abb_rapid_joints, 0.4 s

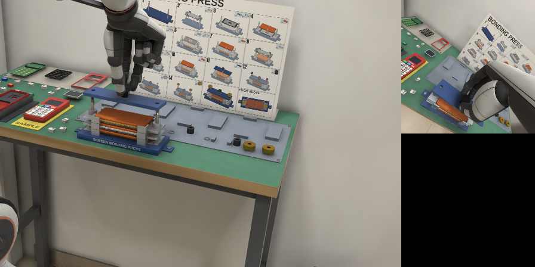R joints 6 -14 114 -6 52 -27, 552 -8 138, 0 0 -100, 100 6 0, 17, tips 22 44 176, 34 82 178, 8 82 178, -14 60 80, -31 60 72. Torso joints 309. Base. Camera -388 -464 523, 87 25 -43, 32 -94 9
MoveAbsJ [5.9,-14.2,113.6,-5.7,51.6,-26.5], vmax, fine, tool0;
g_MoveTo 16.9;
Set_thumb [21.7,44.1,176.2];
Set_index [33.7,82.1,178.1];
Set_middle [8.5,82.4,177.6];
Set_ring [-14.2,60.4,80.0];
Set_little [-31.3,59.9,72.5];
Set_torso [309.0];
Set_base [0.0,0.0,0.0];

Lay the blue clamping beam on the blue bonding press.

MoveAbsJ [8.0,-13.7,114.0,0.3,51.6,-34.2], vmax, fine, tool0;
g_MoveTo 2.1;
Set_thumb [23.7,70.1,168.1];
Set_index [30.9,68.3,173.4];
Set_middle [7.9,70.0,172.1];
Set_ring [-14.6,60.3,80.2];
Set_little [-30.8,59.9,72.3];
Set_base [-0.1,0.2,0.0];
